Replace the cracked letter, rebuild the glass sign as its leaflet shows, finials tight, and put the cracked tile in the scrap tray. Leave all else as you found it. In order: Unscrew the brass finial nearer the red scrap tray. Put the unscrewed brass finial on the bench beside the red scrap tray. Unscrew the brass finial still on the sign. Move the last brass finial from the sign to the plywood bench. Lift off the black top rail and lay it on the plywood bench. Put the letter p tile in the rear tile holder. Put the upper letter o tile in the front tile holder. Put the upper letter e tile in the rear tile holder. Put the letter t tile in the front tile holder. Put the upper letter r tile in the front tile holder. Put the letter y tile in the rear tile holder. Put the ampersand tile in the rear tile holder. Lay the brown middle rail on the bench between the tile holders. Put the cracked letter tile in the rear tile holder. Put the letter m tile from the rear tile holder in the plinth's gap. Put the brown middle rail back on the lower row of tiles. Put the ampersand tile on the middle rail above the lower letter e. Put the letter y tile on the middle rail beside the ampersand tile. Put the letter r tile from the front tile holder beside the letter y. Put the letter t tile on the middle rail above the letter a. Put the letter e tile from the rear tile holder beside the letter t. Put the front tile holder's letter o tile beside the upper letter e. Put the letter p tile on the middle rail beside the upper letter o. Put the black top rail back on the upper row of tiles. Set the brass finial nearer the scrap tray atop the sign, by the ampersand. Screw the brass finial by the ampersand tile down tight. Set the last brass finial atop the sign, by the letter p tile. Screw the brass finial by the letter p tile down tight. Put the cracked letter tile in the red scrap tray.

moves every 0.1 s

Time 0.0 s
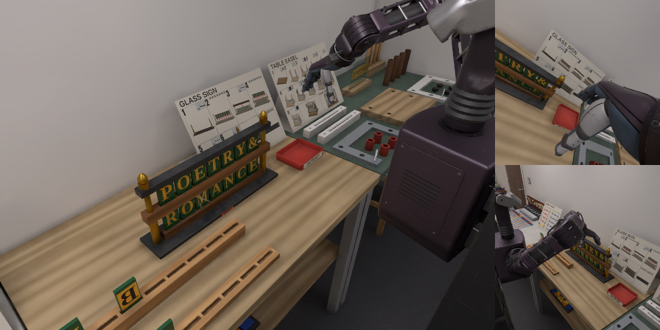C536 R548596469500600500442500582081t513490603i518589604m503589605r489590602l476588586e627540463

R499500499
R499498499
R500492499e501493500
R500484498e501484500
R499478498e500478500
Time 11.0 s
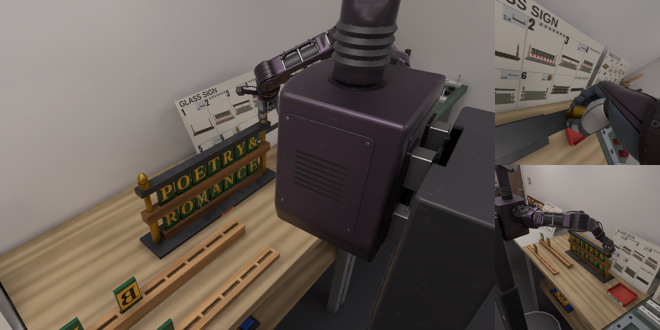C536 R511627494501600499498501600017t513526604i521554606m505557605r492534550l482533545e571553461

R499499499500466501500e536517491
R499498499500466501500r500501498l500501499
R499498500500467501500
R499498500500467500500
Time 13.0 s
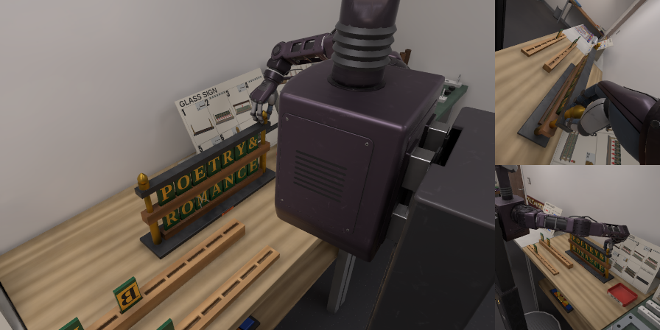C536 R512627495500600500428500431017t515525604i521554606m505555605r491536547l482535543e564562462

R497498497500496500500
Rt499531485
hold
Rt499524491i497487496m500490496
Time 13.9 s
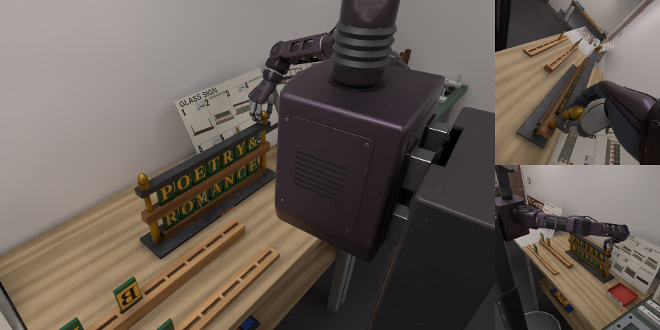C536 R511627494499600501429500430025t516520605i521557606m505558605r491536547l482535543e563562462

Rt497492499i499507499m500505500r500497503
Rt497495499r500500504l501498505
Rt498499500r500500503l500499502
Rt499501500r500500502
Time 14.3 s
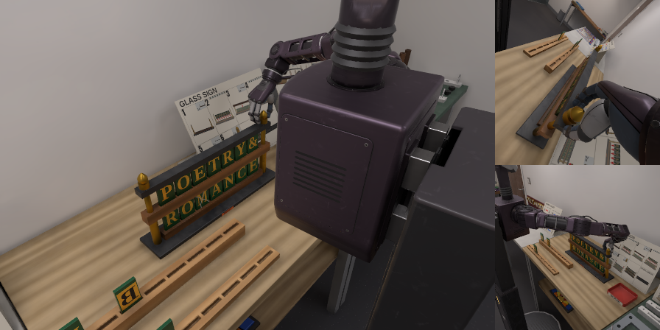C536 R511627494500600500429500430038t513513604i520564605m505563605r491535551l482533547e563562462

R500499498500503499500i500499500r500500502l500500501
R500498499502522495500t500501500r500500502
R501497499505542492500
R501495498505551490500r500500502l501500501
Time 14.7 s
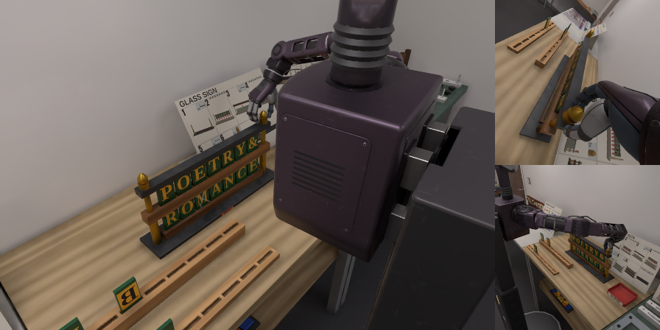C536 R511627495507600502412507453036t512514604i520563605m505563605r491534553l482533548e570560461

R500495498504553490500l501500501
R498495499501553490500l500500501
R497496500499554490500r500500501l500500501e503488498
R497496501497555489500l500500501e495492502
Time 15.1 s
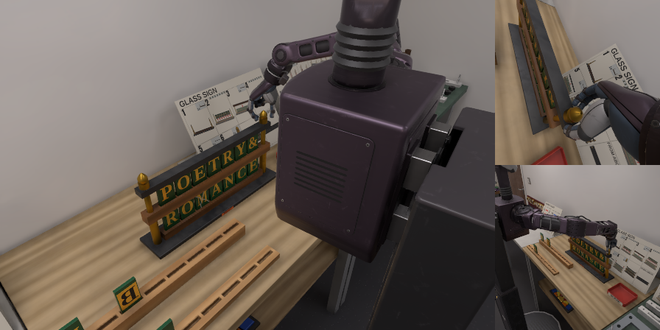C536 R512625494521598494405522523036t512515604i520563605m505563605r492534555l482533549e578556459

R498496501495556489500
R500497502493557491500
R500495503491558493500
R501497502493558496500
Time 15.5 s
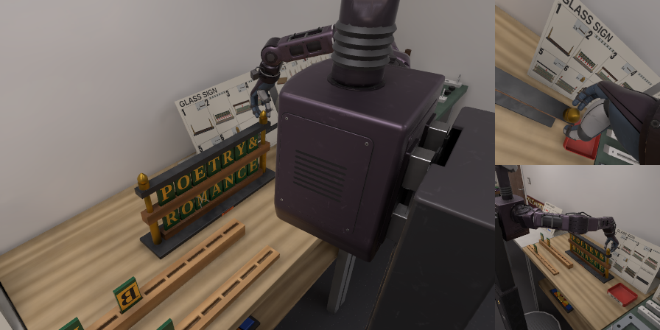C536 R512623495519593467452538580036t512515604i520563605m505563605r492534555l482533550e572554461

R502498500496557498500e491497502
R503499499499557499500
R503499498500556500500
R503500497500556500500e493496501
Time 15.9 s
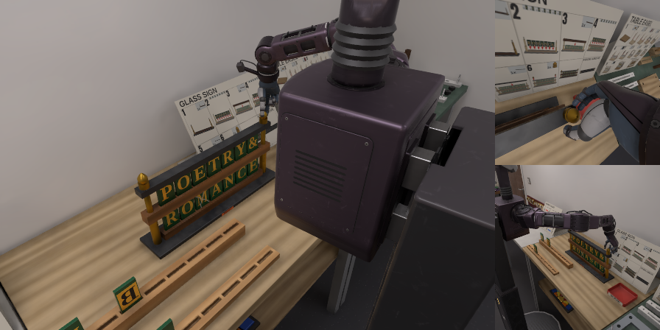C536 R512623495489591460524541588036t512515604i520563605m505563605r492534555l482533550e569554461

R503500497500557500500
R502499497500557499500e490494501
R502499496500557499500
R501499496500556500500e488497502
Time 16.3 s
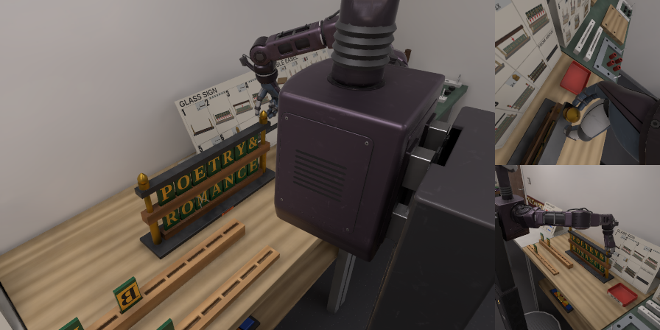C536 R512623495464591480580541544036t512515604i520563605m505563605r492534555l482533550e565552462

R501500495500555500500e487496502
R500499497500540499500e491494500
R500499498500519499500
hold
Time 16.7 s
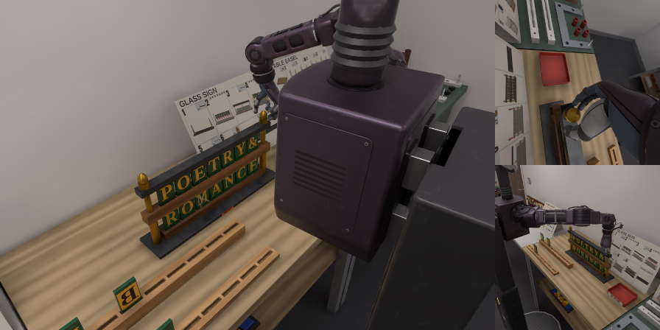C536 R512623495459591502591541495036t512515604i520563605m505563605r492534555l482533550e562550462

hold
Rt500502500i500498500m500498500
Rt500505500i500496500m500495500
Ri500496500
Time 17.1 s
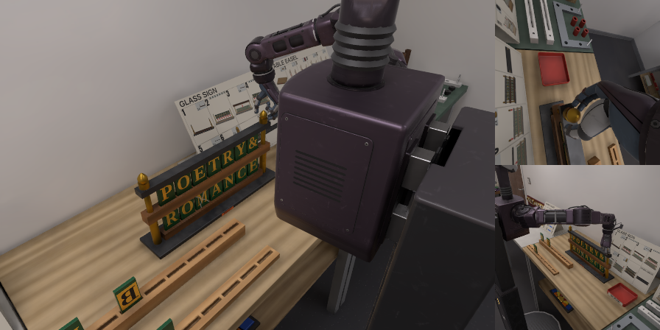C536 R512623495459591502591541495031t513517604i520561605m505560605r492534555l482533550e562550462

Ri500496500m500495500
Rt500503500i500496500m500495500
Rt500503500i500496500m501500500
Rt500503500i500496500m500501500
Rt500504500i500496500
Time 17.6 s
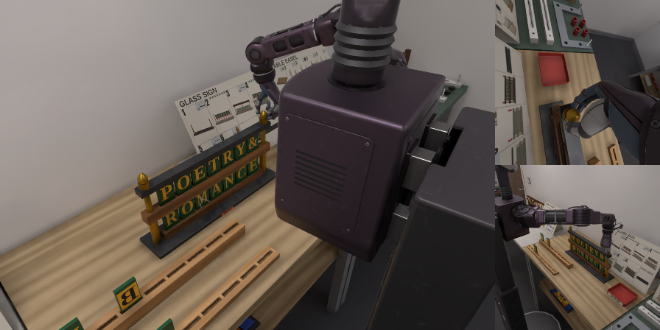C536 R512623494459591502591541495023t513522604i520556605m505559605r492534555l482533550e562550462

Ri500495500
Rt500504500i499500500
Rt500504499i499497499m500497499
R499500498t501512497i499493498m500493498r500500498l500500498
Rt502520493i498488496m500489496l501500498
R499500499500484500500t502520493i498488496r500500498
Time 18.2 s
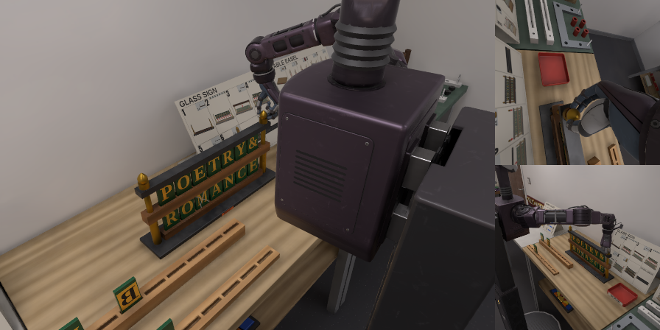C536 R512623495460591501591540496019t513524604i520555605m505558605r492534553l482533548e562550462

R499500501500461501500t502521493i498487496m500489496r500500498l501501498
R498500502500445501500r500500498
R497500501500441500500r500500498l500500498e511499498
R497500501501441500500r500500498l500500498
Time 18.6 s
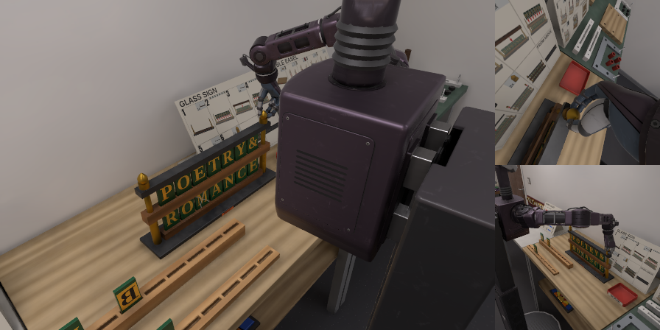C536 R512623495469591473570541558019t513525604i520555606m506558605r492534551l482534546e565550462

R496500501500440501500
R496500500500440501500r500500498l500500498
R496500499500440501500
R496500498500440500500m499489496r500501498l500501498
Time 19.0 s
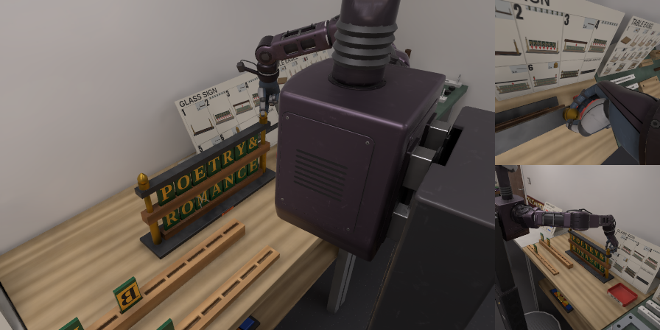C536 R512623495499591459503541591019t513525604i520555606m506558605r492534549l482534544e569552461

R496500497500440500500
R496500497500441500500
R497500496500441501500
R498500496500441501500i498489496r500501499
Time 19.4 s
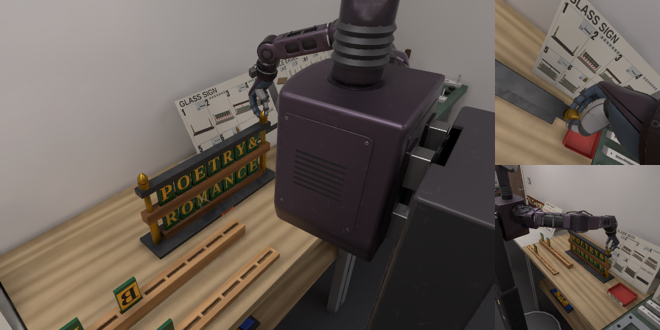C536 R511623495529591472435541564018t513525604i520554605m505557605r492535548l482535543e570554461

R499500496500441500500t501518494i498490497m500491497
R499500496500441499500t502520492i498489496m500490496e491502502
R500500496500440500500t501521492e491501502
R500500496500441500500e490501502
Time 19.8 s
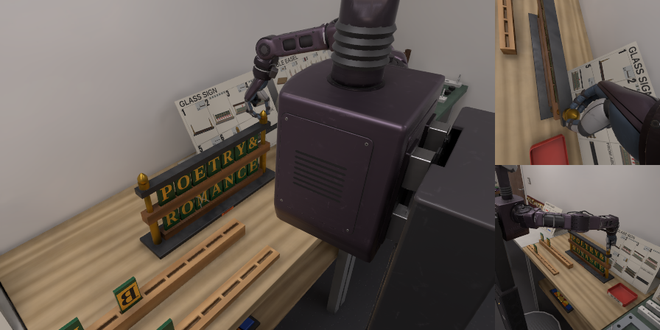C536 R511623494540591503409540495018t514525604i520554605m505557605r492536547l482535543e568555462

R501500496500441500500m500490497e490502502
R501500497500440499500e487501502
R502500497500440499500
R502500497500440499500
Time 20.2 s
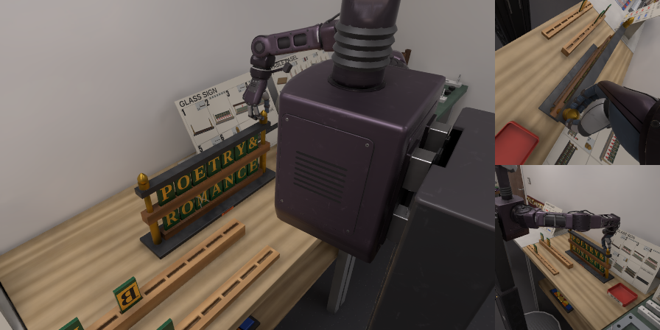C536 R511623494525591532443541429018t514525604i520554605m505557605r492536547l482535543e564555462

R503500498500441500500e491498501
R503500499500441500500e490493501
R502500500500441499500e490490500
R502500500501441499500
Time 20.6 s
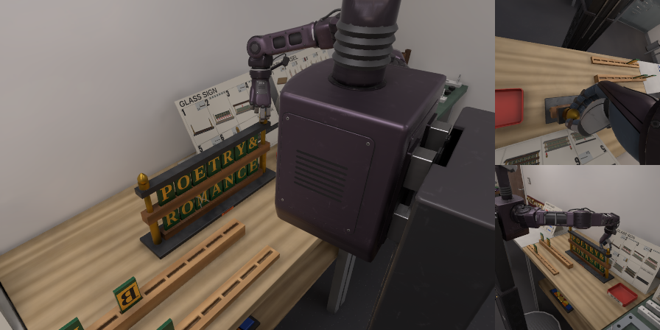C536 R512623494493591540514540410018t514525604i520554605m505557605r492536547l482535543e561554463

R502500501501441499500t499521492e494491500
R501500500501457499500
R499500500501479499500
hold
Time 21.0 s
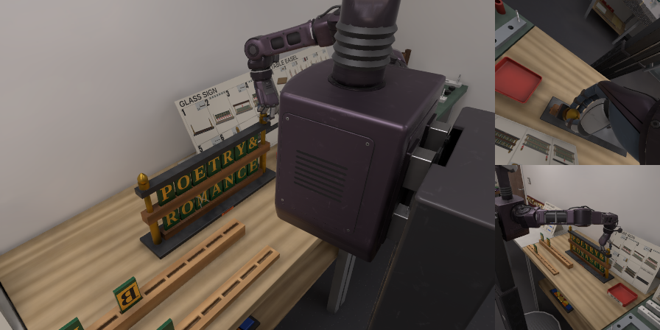C536 R512623494475591532555541427018t514525604i520554605m505557605r492536547l482535543e560551463

R498500499500499500500
Rt497521492
hold
Rt498514496i499493498m500494498
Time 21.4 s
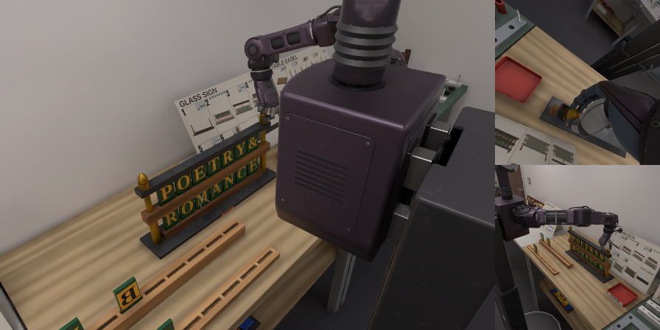C536 R512623494475592532555540427018t514525604i520554605m505557605r492536547l482535543e560551463

Rt500503499i500498499m500498499
Rt501498500i500502500m500501500
Rt500497500i500504500m500504500
R499500499t499493500i500507500m500507500r500500501l500500501
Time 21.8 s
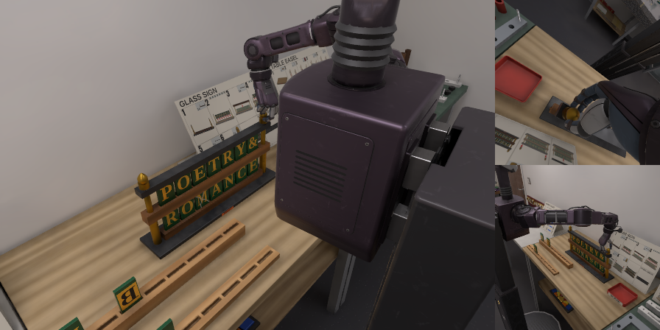C536 R512623494475591532555540427024t515522604i521557605m505559605r492536547l482535543e559551463

Rt498491500i499508500m500507500l500500502
Rt499494500i499508500m500503500r500498505l500499502
Rt499497500i499503500r500499503l500498505
R500499499501507500500l500499503
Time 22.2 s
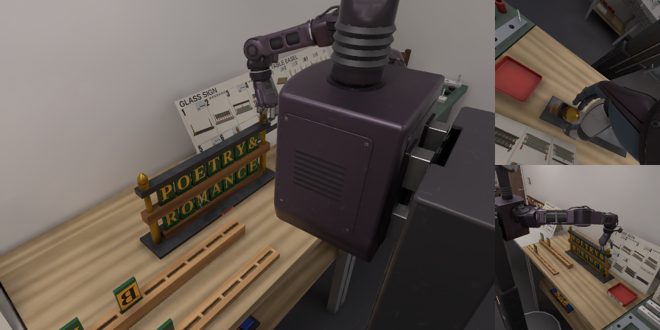C536 R512623494475591532554541427037t513515604i520565605m505564605r492535551l482533547e559551463

R499499498501528500500i500499500m501500500r500498503
R497499497500547500500i500499500r500498503l501500501e499499500
R497499497500557500500
R496499499500558500500l500500501
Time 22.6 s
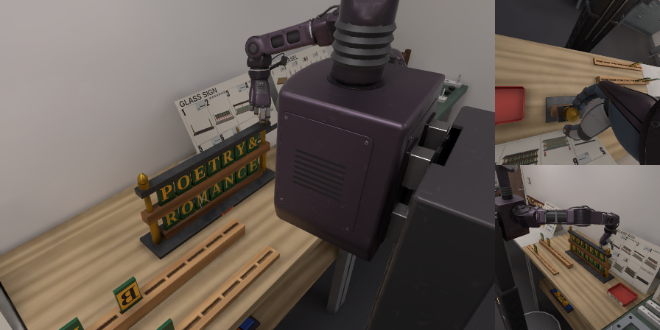C536 R511623494500591541499541409036t513515604i520564605m506564605r492533554l482533548e559551463

R497500499500559500500r500501501l500500501e503499500
R497499500500560500500l500500502
R497499500500559500500
R498499501500559500500r500500501e513507499
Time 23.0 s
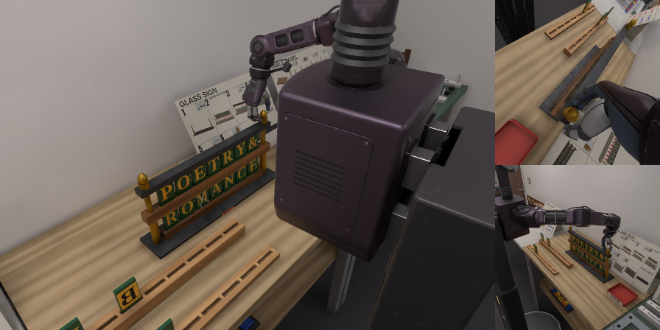C536 R511623494531591527432541439036t513515604i520564605m506564605r492534555l482533550e562551462

R498499501500559500500
R499499502500560500500
R500499502500559500500e515504497
R501500501500559501500
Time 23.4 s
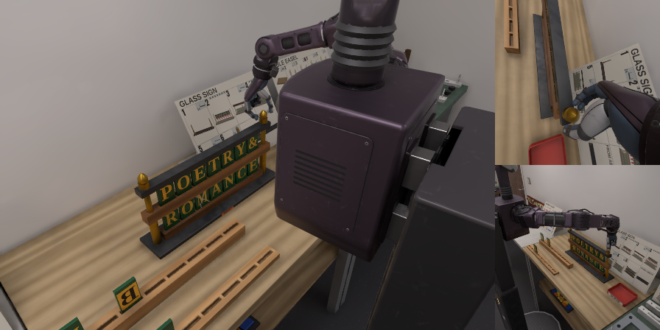C536 R511623495541591495409541509036t513515604i520564605m506564605r492533556l482533550e566553462

R501500501501559500500
R501499502501559500500
R501499501500560500500
R502499501500560500500
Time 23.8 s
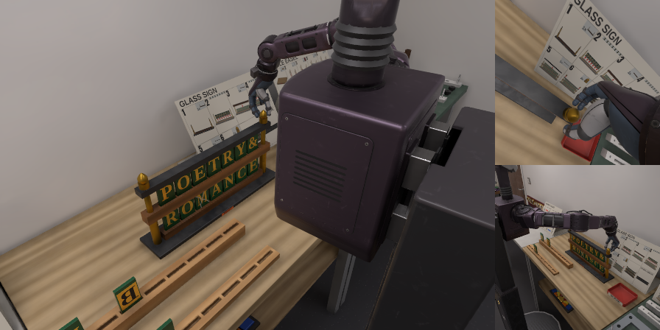C536 R511623495525591467446541573036t513515604i520564605m506564605r492533556l482533550e570553461

R503499500500560500500
R503499500501559500500
R503500499500559500500
R503500498500560500500
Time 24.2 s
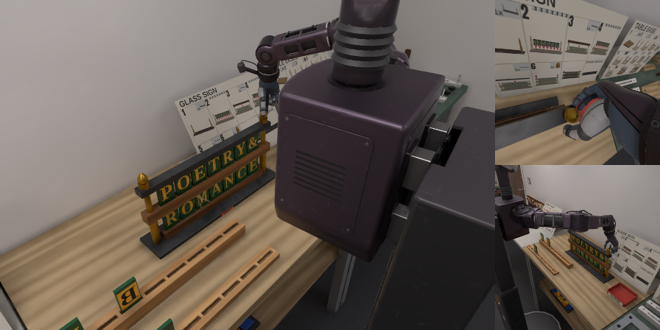C536 R512623495492591459518541589036t513515604i520564605m506564605r492533556l482533550e570553461

R502500497500560500500e491493501
R502499497500559500500
R502498497501559500500
R502499496500559499500
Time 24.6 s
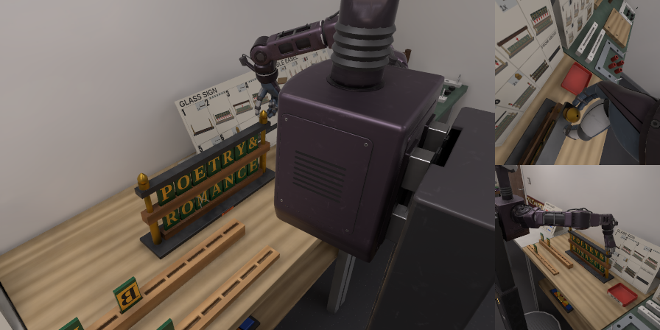C536 R512623495464591479578541547036t513515604i520564605m506564605r492533556l482533550e566552462

R501500495500560499500e486497502
R500500496500552500500e488493501
R500499497500532500500e492495501
R500499498500512500500
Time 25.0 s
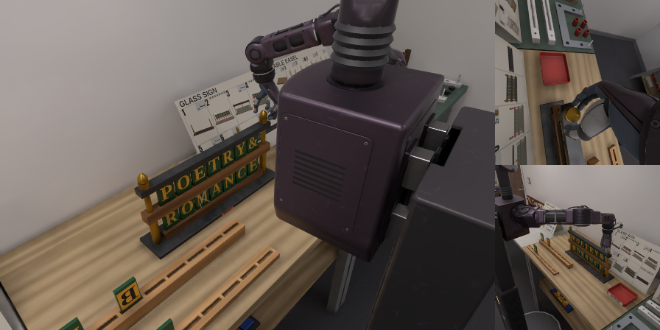C536 R512623494459591502591541495036t513515604i520564605m506564605r492533556l482533550e562550462

hold
hold
Rt499505500i500495500m500495500
hold
Ri500495500m500495500
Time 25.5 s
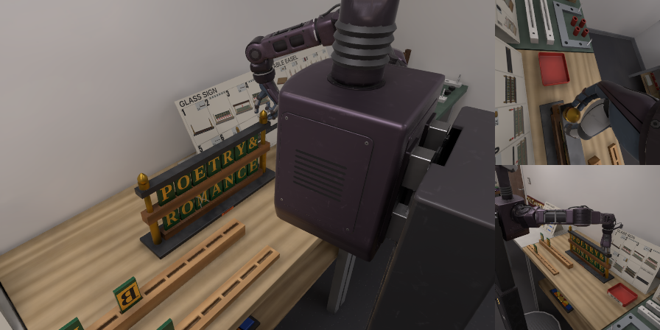C536 R512623494459591502591541495030t512518604i520560605m506560605r492533556l482533550e562550462

Rt500504500i500495500m500495500
Rt500504500i500495500m500495500
Rt500504500i500495500m499500500
Rt500504500i500495500m500501500
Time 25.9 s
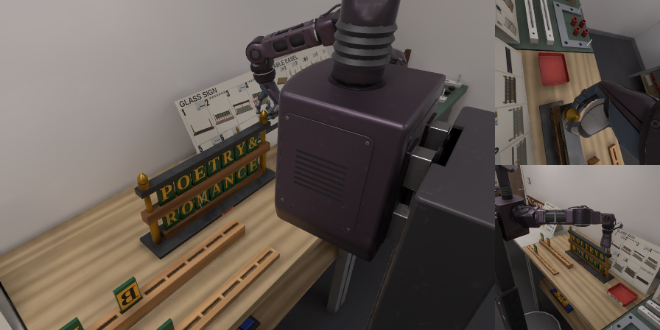C536 R512623494459591502591541495022t512522605i520556606m505558605r492533556l482533550e562550462

Rt500501500i500499500m500498500
Rt501508497i499495498m500494498r500501499l500500499
Rt502515495i498491497m500490497r500500497l500500498
R499500499500493500500t502521492i498488496m499488495l501500498
R499499500500472500500t502520493l501500498
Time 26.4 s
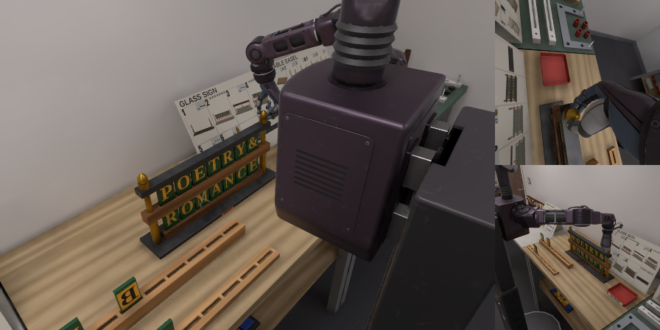C536 R512623494459591499591541502019t513524604i520555605m505557605r492533553l482533548e562550462

R498499502500453500500m499488495r500500498l501500498
R498499502500443500500r500500498e511500498
R497499502500441501500r500500498l500500498
R497500501500440501500r500500498l500500498
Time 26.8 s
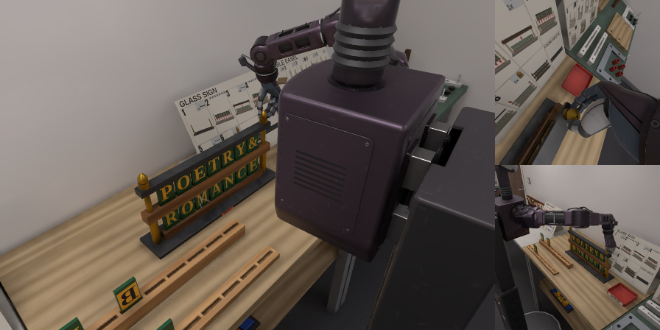C536 R512623495472591470564541565019t513525604i520555605m504557605r492533551l483533546e566550462

R496500500500440501500e511501498
R496499499500440500500t501519493r500500498l500500498
R496499499500440500500
R496499498500441500500
